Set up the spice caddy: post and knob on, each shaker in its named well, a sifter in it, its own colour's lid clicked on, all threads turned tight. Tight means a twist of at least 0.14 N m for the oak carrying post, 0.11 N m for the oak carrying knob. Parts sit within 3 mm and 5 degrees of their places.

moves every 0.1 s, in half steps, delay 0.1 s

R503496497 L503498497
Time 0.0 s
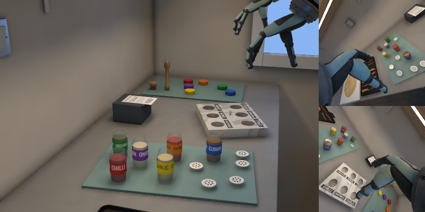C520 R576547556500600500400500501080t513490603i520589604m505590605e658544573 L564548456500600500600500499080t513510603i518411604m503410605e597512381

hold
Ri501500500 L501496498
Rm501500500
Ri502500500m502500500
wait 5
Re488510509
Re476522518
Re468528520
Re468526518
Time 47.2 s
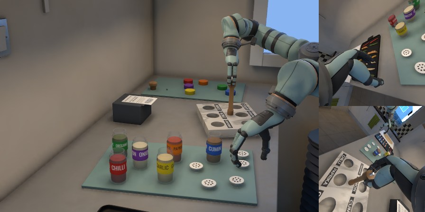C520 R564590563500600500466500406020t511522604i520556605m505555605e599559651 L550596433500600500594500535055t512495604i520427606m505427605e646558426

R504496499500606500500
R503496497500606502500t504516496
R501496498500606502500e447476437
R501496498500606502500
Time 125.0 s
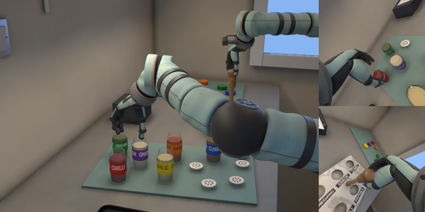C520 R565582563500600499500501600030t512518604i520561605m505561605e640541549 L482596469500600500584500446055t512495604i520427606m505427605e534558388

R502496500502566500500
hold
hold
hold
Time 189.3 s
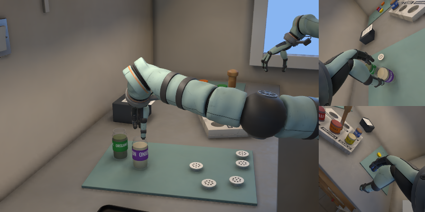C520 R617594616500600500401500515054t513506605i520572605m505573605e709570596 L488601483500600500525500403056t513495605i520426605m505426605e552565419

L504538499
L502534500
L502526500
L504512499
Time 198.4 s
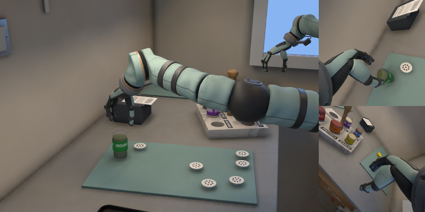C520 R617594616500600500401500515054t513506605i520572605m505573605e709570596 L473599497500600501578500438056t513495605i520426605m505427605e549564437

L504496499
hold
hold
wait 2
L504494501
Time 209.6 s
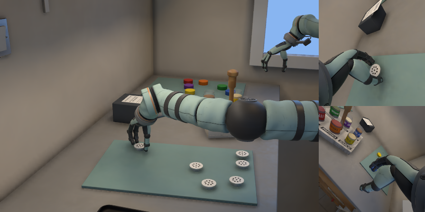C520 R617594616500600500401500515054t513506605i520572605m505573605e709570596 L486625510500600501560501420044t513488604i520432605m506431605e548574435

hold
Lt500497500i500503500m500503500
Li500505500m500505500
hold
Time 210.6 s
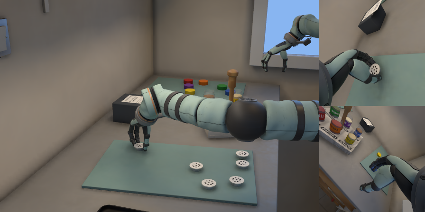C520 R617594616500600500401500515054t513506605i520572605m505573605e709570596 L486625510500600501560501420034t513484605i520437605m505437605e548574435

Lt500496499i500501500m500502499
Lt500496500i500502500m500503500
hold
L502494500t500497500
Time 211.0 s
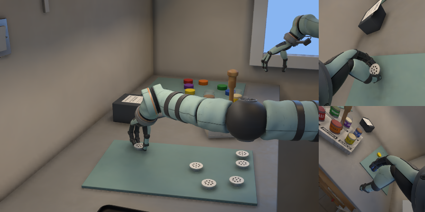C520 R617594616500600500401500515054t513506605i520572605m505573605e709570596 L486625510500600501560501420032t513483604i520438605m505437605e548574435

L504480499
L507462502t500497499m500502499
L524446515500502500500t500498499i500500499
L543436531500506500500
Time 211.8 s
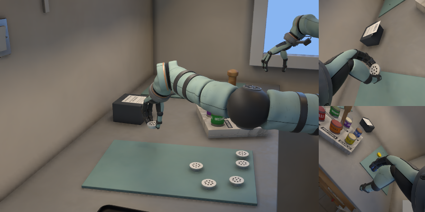C520 R617594616500600500401500515054t513506605i520572605m505573605e709570596 L498609520500600501556501417033t513484605i520438605m505437605e549566436

L582462564500504500500t501493499i499503500m500504499
L583464566500506500500t500496499
L583468566t500497499i500502500m500503499
L584472565500504498500t500498500i500501500
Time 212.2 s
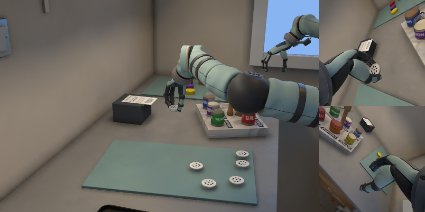C520 R617594616500600500401500515054t513506605i520572605m505573605e709570596 L516601534499600501553501415032t513482604i520438605m506438605e550560442

L586480565500506498500m500502500
L584488565t500498500m500501500
L583498568502504500500
L580508564502504500500
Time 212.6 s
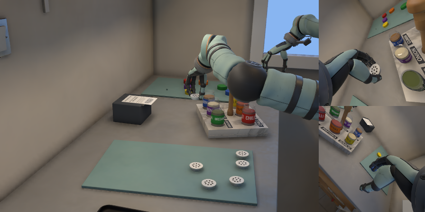C520 R617594616500600500401500515054t513506605i520572605m505573605e709570596 L534597549500600501551501414033t513484605i520439605m506438605e552558454

L564512550t500498500i500500501e518496555
L546510534e515500542
L525504516502502500500e508504523
L509502502500502500500i500501500e502506510
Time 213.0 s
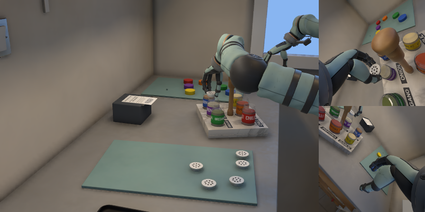C520 R617594616500600500401500515054t513506605i520572605m505573605e709570596 L548600561500600501549501413033t513484605i520438606m506438605e555557465

hold
hold
hold
hold
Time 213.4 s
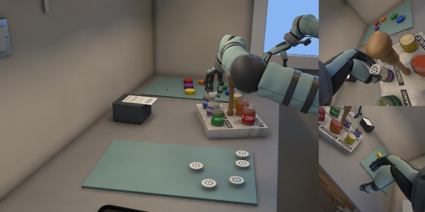C520 R617594616500600500401500515054t513506605i520572605m505573605e709570596 L549600562500600501549501413033t513484605i520438606m506438605e556557466

L499496496
L499498494
hold
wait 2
L503498497
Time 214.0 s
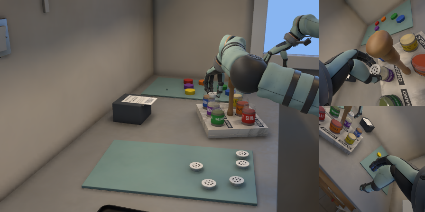C520 R617594616500600500401500515054t513506605i520572605m505573605e709570596 L549600562500600501549501413033t513484605i520438606m506438605e555557466

L505500497
L503504497
L501508498
L501510498
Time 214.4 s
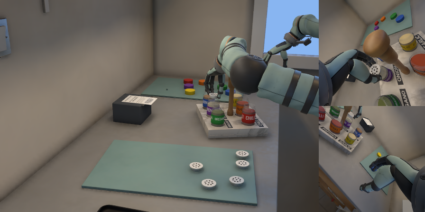C520 R617594616500600500401500515054t513506605i520572605m505573605e709570596 L549602562500600501549501413033t513484605i520438606m506438605e555557466

L501508498
L501504498
hold
hold
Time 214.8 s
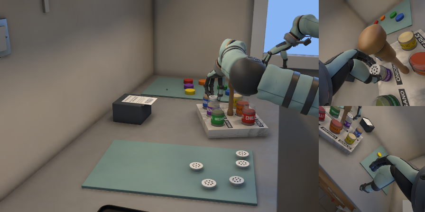C520 R617594616500600500401500515054t513506605i520572605m505573605e709570596 L549603562500600501549501413033t513484605i520438606m506438605e555558466

hold
Lt500499500m500501500
L501498496500502500500
Lt500501500i500499500m500499500
Lt500501500i500498500m500499500
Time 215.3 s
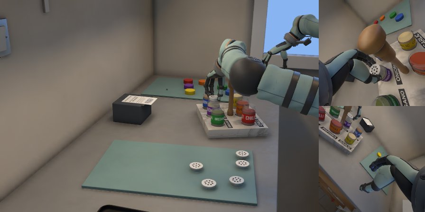C520 R617594616500600500401500515054t513506605i520572605m505573605e709570596 L549604562500600501548501412033t513484605i520438606m506437606e555558466

Lt500503500i500497500m500498500
L501494498t500503500i500497500m500497500
L501480496t500506500i500493500m500494500
L503466489m500495500
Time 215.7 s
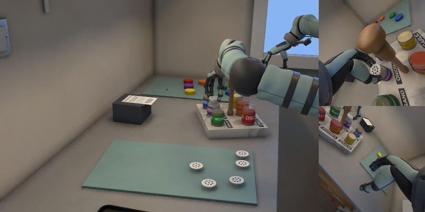C520 R617594616500600500401500515054t513506605i520572605m505573605e709570596 L549604561500600501548501412037t513486605i520436606m506436606e555558465

L507464463500504500500i500496500
L513468435500508500500
L517468413500512500500i500501500
L518470401500514500500
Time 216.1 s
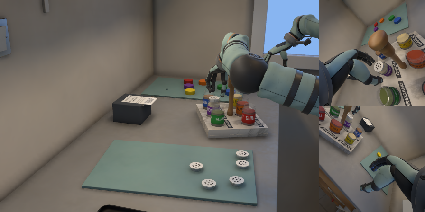C520 R617594616500600500401500515054t513506605i520572605m505573605e709570596 L550598556500600501546501411047t513490605i520430606m506431606e553555458

L521480394500514498500
L519496394500514498500
L517520403498514499500
L513546412498512499500
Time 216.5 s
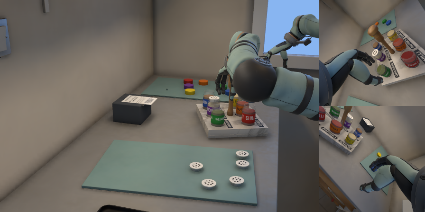C520 R617594616500600500401500515054t513506605i520572605m505573605e709570596 L555593535500600502537502407047t513491605i520431606m506431606e552553436

L508566426498512499500
L505578439498512499500
L503570456500508500500
L501552473500506500500
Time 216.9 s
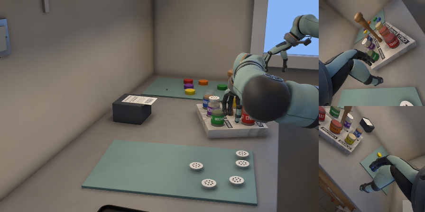C520 R617594616500600500401500515054t513506605i520572605m505573605e709570596 L557607516500600501527501404047t513491605i520431606m506431606e553558420

L501528487
hold
hold
hold
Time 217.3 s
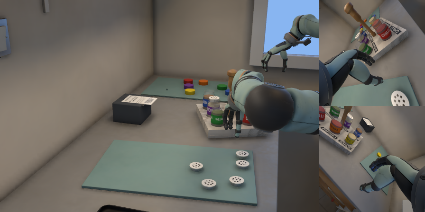C520 R617594616500600500401500515054t513506605i520572605m505573605e709570596 L557615513500600501525501403047t513491605i520431606m506431606e554560416

hold
hold
L500496502
hold
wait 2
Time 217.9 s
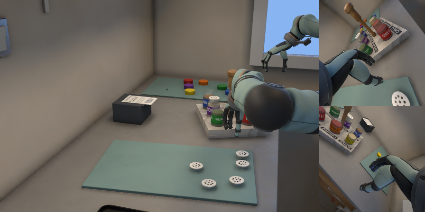C520 R617594616500600500401500515054t513506605i520572605m505573605e709570596 L557615513500600501525501403047t513491605i520431606m506431606e553560417

B500499503
B501497514
B502495528
B503493542
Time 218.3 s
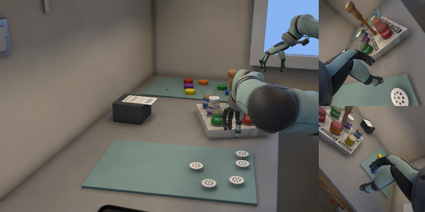C520 R613594615500600500401500512054t513506605i520572605m505573605e707570597 L556614510500600501528501404047t513491605i520431606m506431606e555560415

B504490554
L501498498 B505488563
B505488569
B505488571
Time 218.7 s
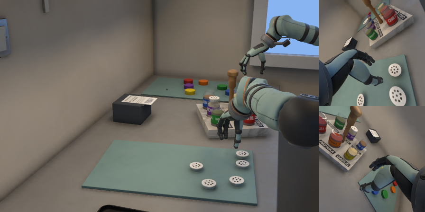C520 R590594605500600500400500495054t513506605i520572605m505573605e687570603 L551615492500600501544501410047t513491605i520431606m506431606e565560400

B505488570
B505488566
B505489558
B504491547
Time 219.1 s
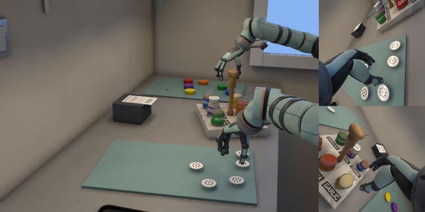C520 R564594588500600500403500474054t513506605i520572605m505573605e659570606 L549615469500600501561501421047t513491605i520431606m506431606e583560381

B502494535
B501497520
hold
hold
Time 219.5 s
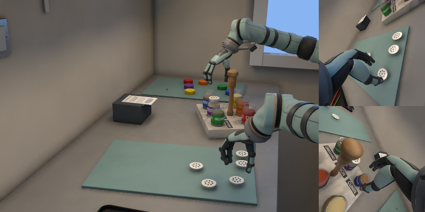C520 R554594579500600500406500466054t513506605i520572605m505573605e644570605 L550615459499600501568501427047t513491605i520431606m506431606e594560373

hold
hold
R481496482t500503500i500497500m500496500 L502512501
R461496458499500502500t500504500 L502524501
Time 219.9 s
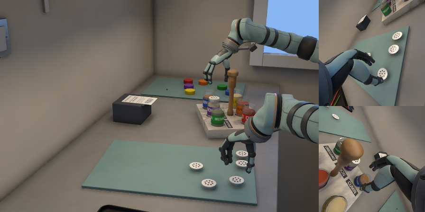C520 R554594578500600500406500466054t513506605i520572605m505573605e644570605 L550615459499600501568501427047t513491605i520431606m506431606e594560373

R450496434m500497500 L502518500
R451494413500502502500t500504500i499497500m500498500
R469494401500504502500t499500500i500499500m500499500
R492494395500506502500t500504500i500497500m500497500
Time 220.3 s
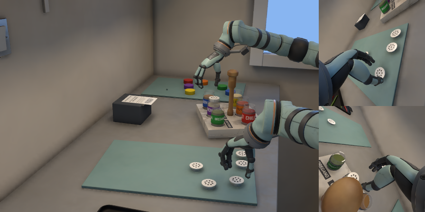C520 R543594563499600499406499467046t513510605i520568605m505569605e633570598 L550619460500600501568501427047t513491605i520431606m506431606e593561374

R513498394500506500500t500499500i500501500m500501500
R527504394500506500500m500501500
R532512397
R533520401498504500500t500499500
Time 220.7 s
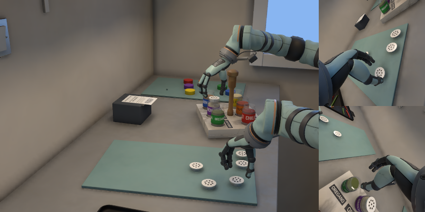C520 R546595539499600500404499471046t513510605i520569605m505569605e626568591 L550618460499600501568501427047t513491605i520431606m506431606e593561373

R534532405498506500500
R535542409
R535546411500504500500
R534550413500504500500
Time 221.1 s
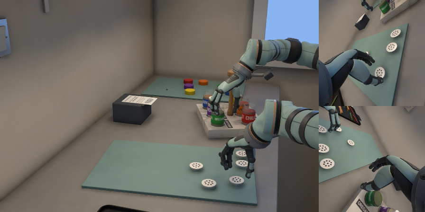C520 R553603518499600500403499474047t513509605i520569605m505569605e621568586 L550618460499600501568501427047t513491605i520431606m506431606e593561374

R534554415500504500500
R533552419498504500500
R527542435
R522530455500502500500
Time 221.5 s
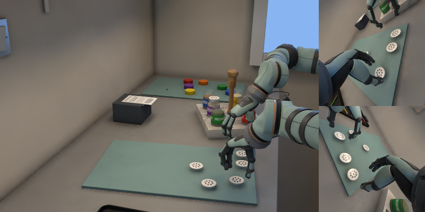C520 R559614502498600500403498477047t513509605i520569605m505569605e614572576 L550618459499600501568501427047t513491605i520431606m506431606e593561374

R513514476
hold
hold
hold
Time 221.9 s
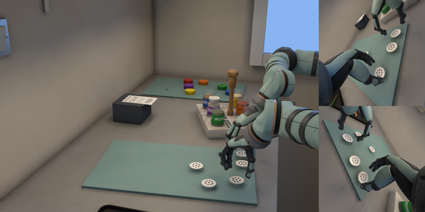C520 R562618495498600500402499478047t513509605i520569605m505569605e611574571 L550618459499600501568501427047t513491605i520431606m506431606e593561374

hold
R502510500 L501510498
R501524498 L501524496
R502526500 L501528498
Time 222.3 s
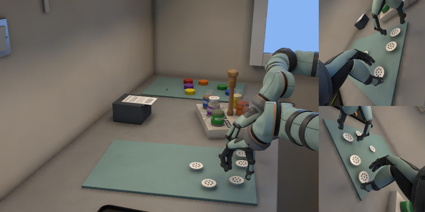C520 R562619495498600500402499478047t513509605i520569605m505569605e611575571 L550619459499600501568501427047t513491605i520431606m506431606e593562373

R502524500 L502524501
R504514501 L502512501
hold
L502496501
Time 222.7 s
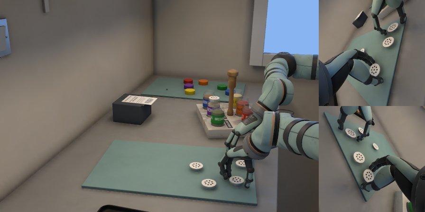C520 R561625495499600500402499478047t513509605i520569605m505569605e611578571 L550625459500600501568501427047t513491605i520431606m506431606e592564374

hold
Rt500502500i500497500m500497500 Lt500498500i500501500m500503500
Rt500504500i500495500m500495500 Lt500496500i500503500m500505500
Lm500505500
Rt500504500i500495500m500495500 Lt500496500i500505500m500505500
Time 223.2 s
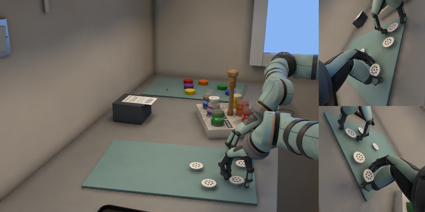C520 R561625495498600500402499478042t513511605i520566605m505566605e611578571 L550625459499600501568501427043t513489605i520433606m506434606e592564374

Rt500501500i500499500m500499500 Lt500495500i500505500
Rt500505499i500498500m500498500 Lt500496499i500504499m500502499
Rt500502500 Lt499499500m500501500
Rt500503500i500498500 Lt499499500
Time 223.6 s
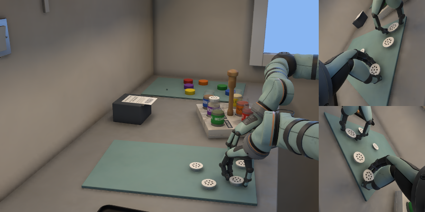C520 R562625495498600500402499478036t513514605i520563605m505563605e611578571 L550625459499600501568501427035t513485605i520437606m506437605e592564374

Rt500506499i500496499m500497499
Rt500511498i500494499m500495499 Lt500497499i500501500m500502499
Rt500509498i500496499 Lt501493499i500504500m500504499
Rt500506499 Lt501491499
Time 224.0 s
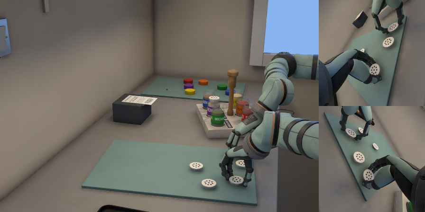C520 R561625495498600500402499478031t513517604i520561605m505562605e611578571 L550625459499600501568501427033t513484604i520438605m506438605e592564374

R502494501t500504500i499497500m500497500 L502494501t500493499
R505482503t500503500m500498500 L503474503i500503499m500504499
R513470509t500502500i499498500 L502452510t499497500
R533464527m500499500 L502440534t500499500i500502500m500502500
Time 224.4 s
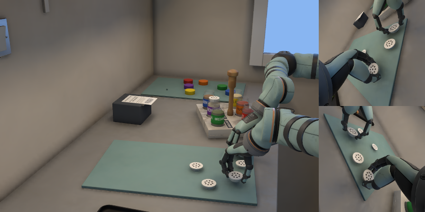C520 R562623495498600500402499478032t513516605i520561605m505561605e611577571 L550623459499600501568501427028t513481604i520440605m506439605e592563374

R555464546500502500500i500499500 L503438563i500501500
R571466561t501502500 L503442586
R577466567500502498500 L503450596t500499500
R578464571500502498500 L503456600i499500500m500501500e450482587
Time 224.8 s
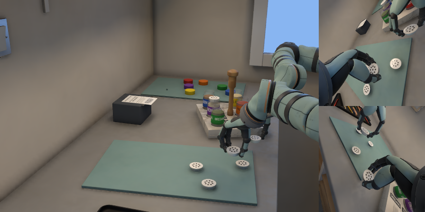C520 R574616506498600500402498479033t513516605i520561605m505561606e617571581 L550609474500600501568501427029t513482604i520441605m506439605e585560382

R574462574500502498500 L503458602
R564460581 L503462602
R553458588t500502500i500499500 L503466604
R542460593 L503470604t500499500i501500500
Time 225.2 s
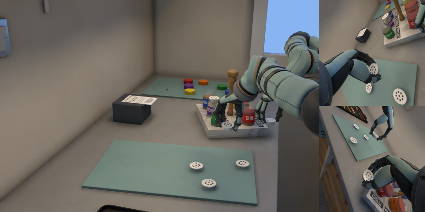C520 R588608523498600499402498480033t513516605i520561606m505561606e633564597 L550601496500600501568501427030t513483605i519441605m506439606e576556402

R531460597502498500500 L503472604
R519460600502496500500 L502480605
R509462601500496498500 L502490607
R494468600500496498500 L503504604
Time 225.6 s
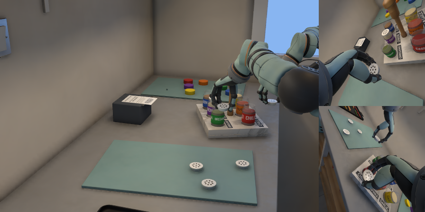C520 R594600545498600500402498478033t513515605i520562606m505561606e659560609 L550597520500600500568500427030t513483605i520441605m506439606e572554425

R480476602 L504514598
R467486597 L501516578
R455496592 L502514555
R445508584 L500506525
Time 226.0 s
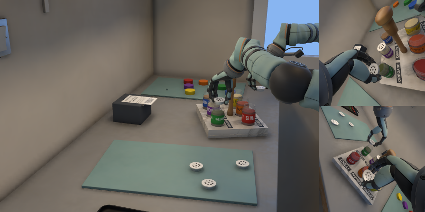C520 R588596567499600499403499477033t513515605i520562606m505561606e674559611 L551600540500600500568500427030t513483605i520441605m506439606e574557446

R438516573502502501500 L501500504502502501500
R445518553
R459516533502502501500
R479508516
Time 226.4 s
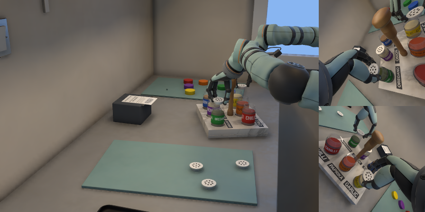C520 R576600582499600499403499478033t513515605i520562606m505561606e669563612 L550601542499600501567501426030t513483605i520441605m506439606e574558450

R494500501
hold
hold
hold
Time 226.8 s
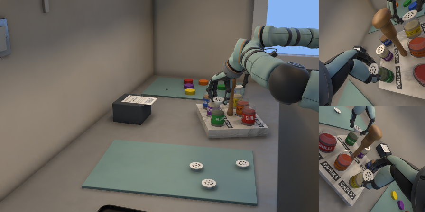C520 R574600583499600499402498478033t513515605i520562606m505561606e667564612 L551600542499600501567501426030t513483605i520441605m506439606e574558450

hold
R501496496 L501498496
R499496494 L500498494
hold
hold
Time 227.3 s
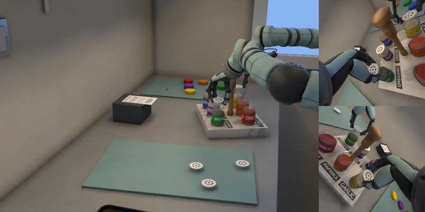C520 R574600583499600499402498478033t513515605i520562606m505561606e666564612 L550601542499600501567501426030t513483605i520441605m506439606e574558449

L501496498
hold
R502496500 L501498498
R501498504 L503502497
R501498504 L504504499
